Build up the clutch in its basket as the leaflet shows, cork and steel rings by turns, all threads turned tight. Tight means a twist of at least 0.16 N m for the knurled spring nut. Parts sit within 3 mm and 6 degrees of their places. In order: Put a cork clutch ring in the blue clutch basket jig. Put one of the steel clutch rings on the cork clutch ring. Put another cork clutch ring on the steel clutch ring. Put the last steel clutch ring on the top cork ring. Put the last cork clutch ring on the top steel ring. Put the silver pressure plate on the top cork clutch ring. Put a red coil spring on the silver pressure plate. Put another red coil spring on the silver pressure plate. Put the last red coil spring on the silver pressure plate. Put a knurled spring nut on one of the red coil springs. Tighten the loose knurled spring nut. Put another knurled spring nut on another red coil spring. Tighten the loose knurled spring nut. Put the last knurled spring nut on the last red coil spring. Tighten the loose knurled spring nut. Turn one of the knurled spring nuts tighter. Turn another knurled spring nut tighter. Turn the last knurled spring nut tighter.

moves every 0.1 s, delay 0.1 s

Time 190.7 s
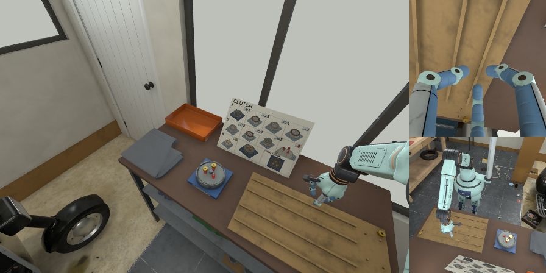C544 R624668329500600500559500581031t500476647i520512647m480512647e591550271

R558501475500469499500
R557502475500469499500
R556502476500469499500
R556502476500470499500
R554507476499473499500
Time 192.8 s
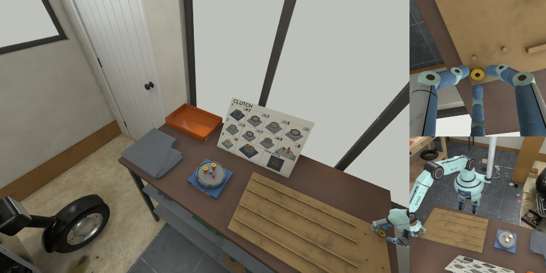C544 R678686306500600500476500597031t500476647i520512647m480512647e621576261

R500504500
hold
hold
Rt500505500i495498500m505497500
hold
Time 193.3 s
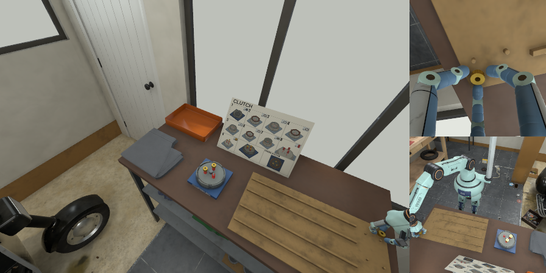C544 R678688306500600500476500597029t500477647i519511647m481511647e621577261

Rt500505500i495497500m505497500
Rt500505500i495497500m505497500
Rt500501500i495497500m505497500
Rt500504498i494497497m506497497
Rt500510495i487492492m514492492
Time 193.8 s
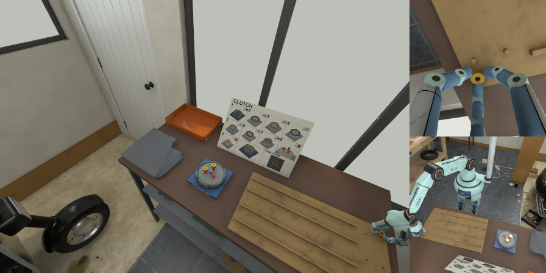C544 R678688306500600500476500597019t500481647i515509648m485508648e621577261

Rt500517491i480488486m520489486
Rt500517491i479488486m521488486
hold
Ri479489487m519488487
hold
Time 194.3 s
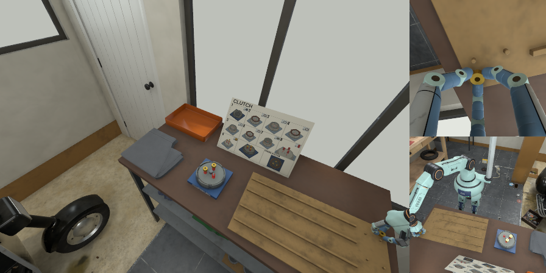C544 R678688306500600500476500597016t500483646i514508646m487508646e621577261

hold
R500493500
R499484500
R497474501500498500500
R492467503500495500500
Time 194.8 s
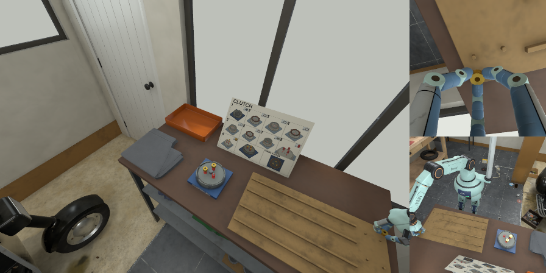C544 R677681306501600500475500597016t500483646i514508646m487507646e620572261

R475470509499486500500
R458479515499477500500
R448487519500471500500
R443491521500468501500
R442494521499468501500
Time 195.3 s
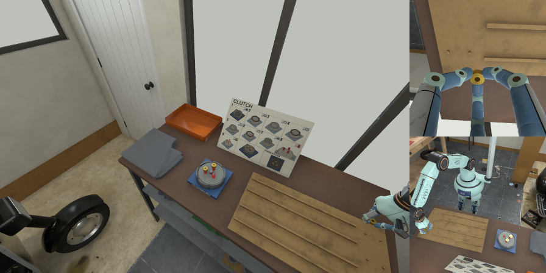C544 R655671314501600500436500577016t500483646i514508646m487507646e607556264

R442495521500468500500
R442495522500467500500
R441494522500467501500
R443495521500468501500
R443496521500468500500
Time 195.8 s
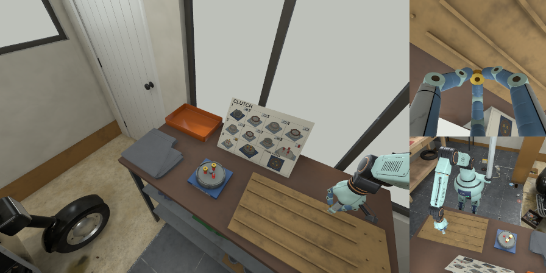C544 R623668325501600500403500525016t500483646i514508646m487507646e590547270

R443496521500468500500
R442497521500467501500
R443497521500468501500
R442497521500468500500
R441498521500467500500
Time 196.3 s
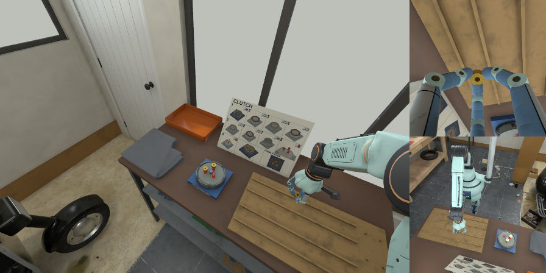C544 R591666337501600500407501463016t500483646i514508646m487507646e573544275

R442499521500468501500
R443499521500468501500
R441499522500467501500
R442500521500468500500
R442500521501468500500
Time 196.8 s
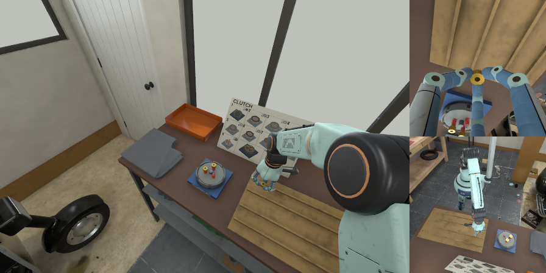C544 R559666348501600500446500416016t500483646i514508646m487507646e557548281

R441500521501467501500
R443500520500470501500
R444502520500473501500
R446503520500478501500
R453503517501487500500
